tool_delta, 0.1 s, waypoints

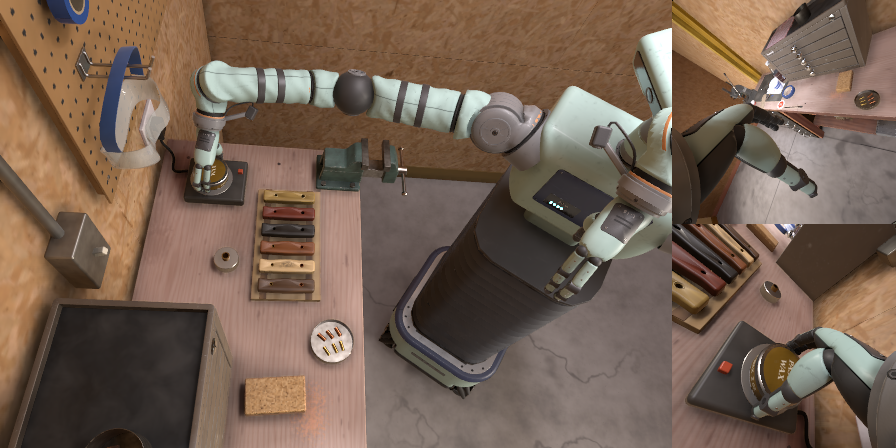R -176 875 594, 0 100 0, -26 0 -96, 73, tips 12 -9 104, 18 76 106, 4 77 105. L 374 540 261, 0 100 0, 56 0 83, 81, tips 13 10 103, 18 -89 104, 3 -89 105. Camera 915, 10 87 48, 99 -11 0

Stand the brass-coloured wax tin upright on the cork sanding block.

R500500500501500499481t501528503i500480498m500489499 L500500500500500500500
